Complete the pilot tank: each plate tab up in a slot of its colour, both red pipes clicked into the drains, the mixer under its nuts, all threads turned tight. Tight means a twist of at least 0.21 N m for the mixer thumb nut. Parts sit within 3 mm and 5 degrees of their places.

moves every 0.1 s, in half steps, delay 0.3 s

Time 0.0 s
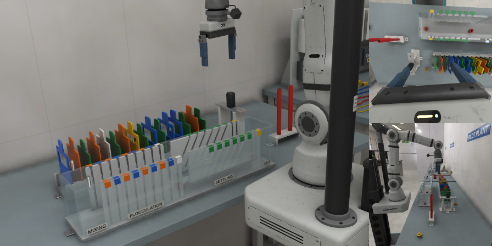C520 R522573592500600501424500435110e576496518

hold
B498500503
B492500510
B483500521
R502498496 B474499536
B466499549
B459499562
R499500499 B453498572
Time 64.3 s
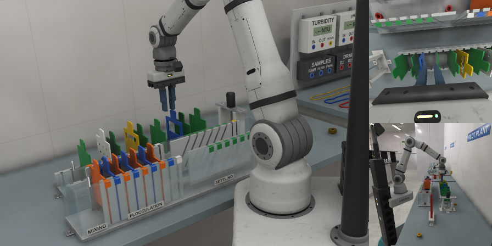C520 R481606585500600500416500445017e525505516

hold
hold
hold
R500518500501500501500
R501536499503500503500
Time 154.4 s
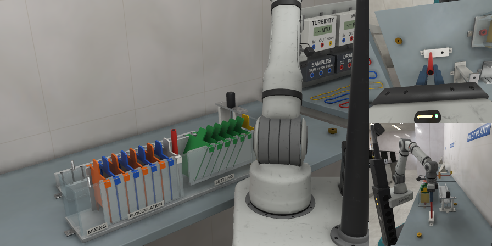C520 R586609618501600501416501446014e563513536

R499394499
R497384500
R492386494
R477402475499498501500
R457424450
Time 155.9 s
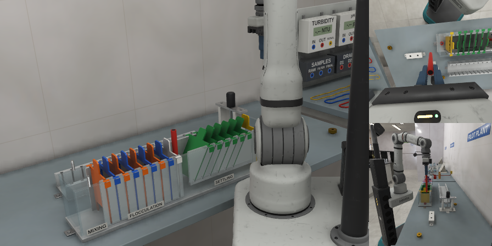C520 R555571582501600501416501446014e548496491

R474574472
R491566490
R499540499
hold
hold
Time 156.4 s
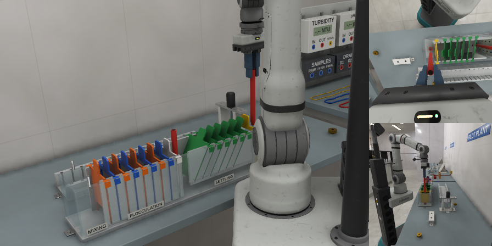C520 R545584571500600500417500445014e548496483

hold
hold
R500534500
R501568499
R503590497501500499500
R503586497
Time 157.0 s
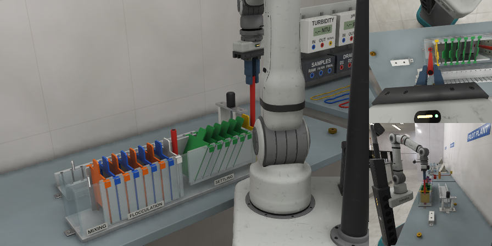C520 R545586571500600500417500445014e548496485

R502564496
R500542500
R500526500
R499522499
R500520500
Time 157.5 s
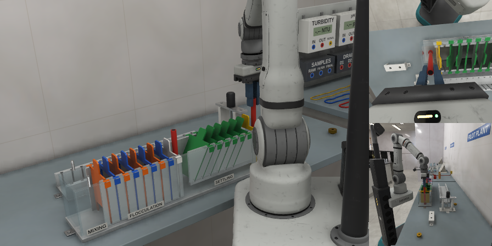C520 R546605570501600501417501445014e547496493

R500518500
R500518500
R500520500
hold
hold
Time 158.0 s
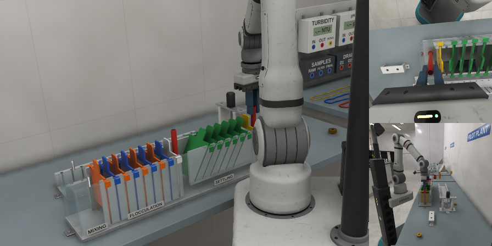C520 R546610571501600501417501445014e547496496

R501506499
R501496499
R501494499
hold
hold
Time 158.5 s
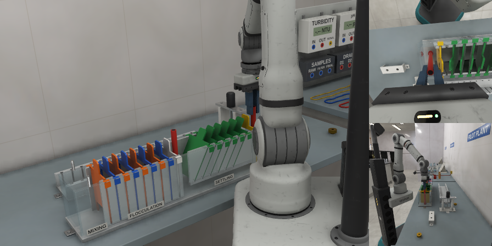C520 R546610571501600501417501445014e547497496

R501496499
R501498499500502500510
R501500499
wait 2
R500494500
R500474500
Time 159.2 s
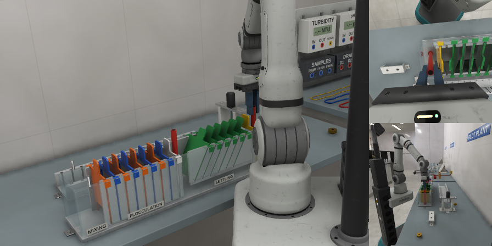C520 R546610571500600501416501445022e547497496

R498452504500500500521
R491446529
R484456560
R480480588
R477498599
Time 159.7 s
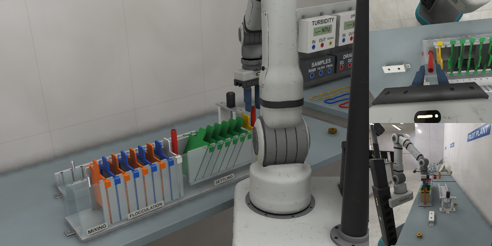C520 R546604571501600501416501445038e547496493

R475510604
R475512606
R475512606500498500500
R476512605
R476512605
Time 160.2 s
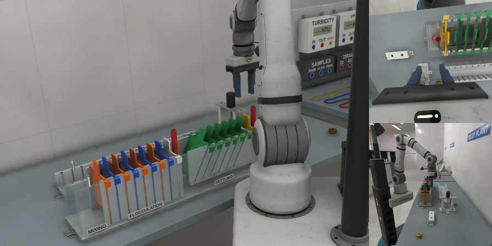C520 R540601594501600500416501445045e545501514

R475510601501500501500
R479508584
R486508564
R493504536
hold
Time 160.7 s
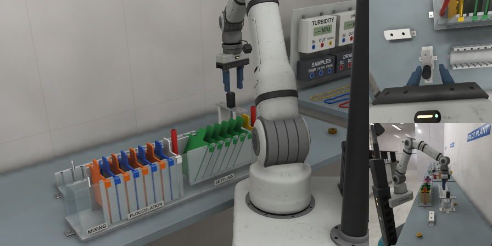C520 R534603620500600500417500445045e542512536

hold
R500498497500500500500
hold
R500500500
R501514499
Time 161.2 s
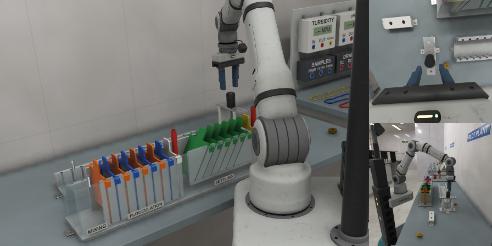C520 R533604626500600500417500445045e542514540

R506538497500502500500
R507560496
R504566496
R501550499
R500526500
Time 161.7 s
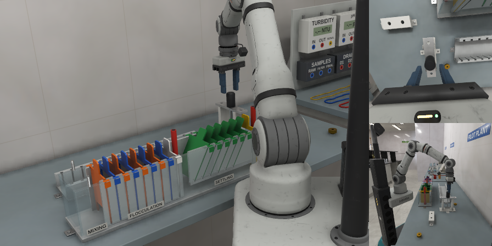C520 R534611626500600500416500445045e542516541

hold
hold
R500498500500500500460
R500498500500500500460
R500500500500500500460
R500500500500500500460
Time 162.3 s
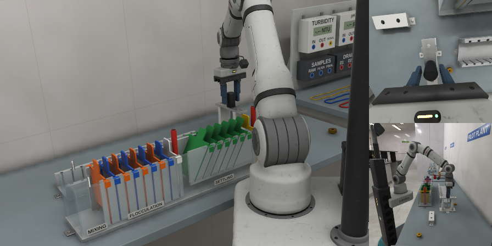C520 R534617626500600500416500445045e541517543

hold
hold
hold
hold
R500472500
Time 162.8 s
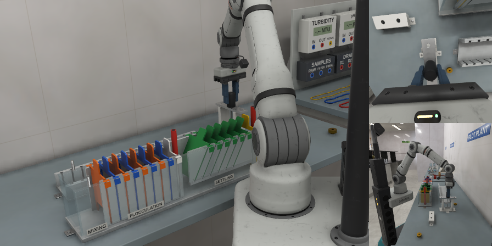C520 R534617626500600500416500445031e541517543

R500438500
R500402500
R500386500
R500380503
R497382500
R485388484
R471400465
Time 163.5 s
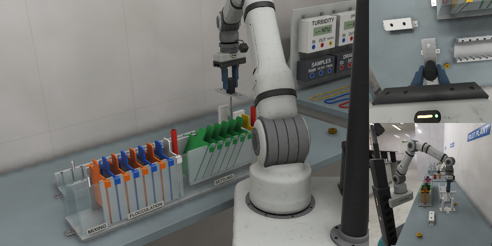C520 R534598626500600500416500445031e542512537

R452428438
R436460420
R428486409
R427496407
R427498407
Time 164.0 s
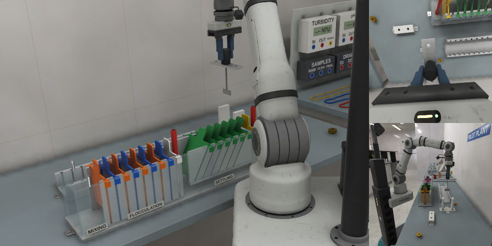C520 R527575617500600500416500446031e540505524

R427498407
R425498406
R425498406
R424498407
R424498407
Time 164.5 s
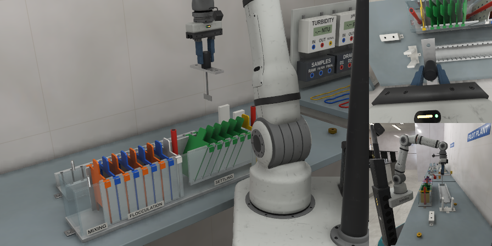C520 R508574594500600500416501446031e538499506

R425498406
R427498407
R427498407
R425498409
R424500407
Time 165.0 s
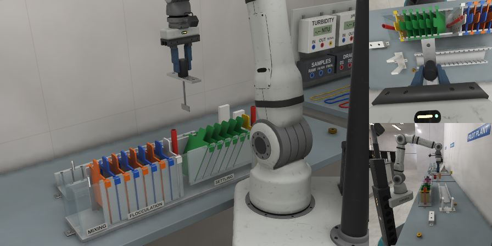C520 R489574570500600500416501446031e539497493

R424500407
R424500407
R424498407
R424498407
R424498407
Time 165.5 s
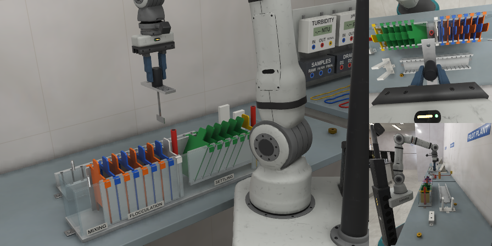C520 R471574547500600501416500446031e540496488

R424500407
R424500407
R424498407
R424500407499500499500
R424500407
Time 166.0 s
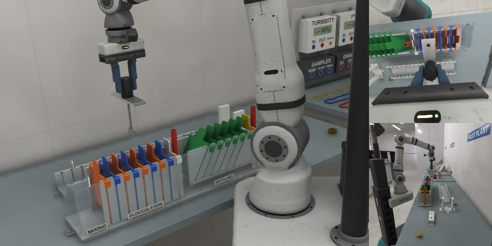C520 R452574524500600500416500446031e534497487

R424506407
R432528416
R442556431
R464588457
R483604481
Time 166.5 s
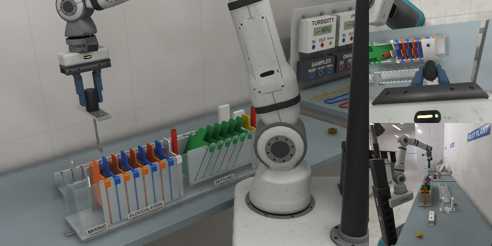C520 R433574501501600500416501446031e521499485

R496598496
R500574500
R500542500
hold
hold
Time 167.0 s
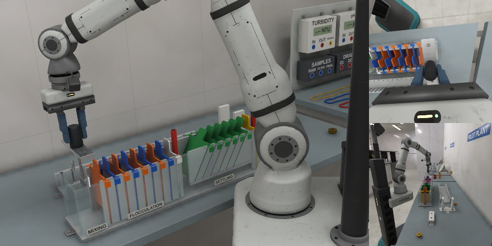C520 R427596493500600500416500445031e511503485

hold
hold
R499512501501500501500
R497528503503500503500
R497534503
R499528501
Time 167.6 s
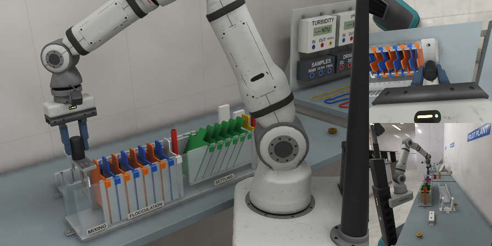C520 R427600493500600500416500445031e510503485

R500514500
hold
hold
R501510501
R501520501
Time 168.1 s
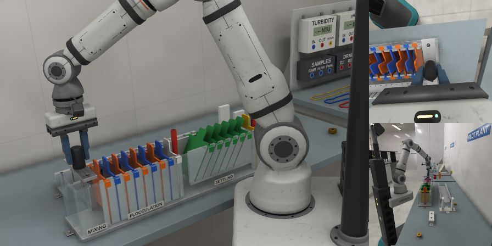C520 R426606493499600501416500445031e508504485

R501528501
R500526500
R500518500
hold
hold
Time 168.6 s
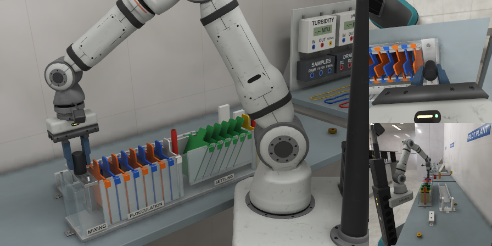C520 R426611493499600501416500445031e506505485

R500502500501500501510
R500502500500500500508
hold
hold
R501492499
R501460499
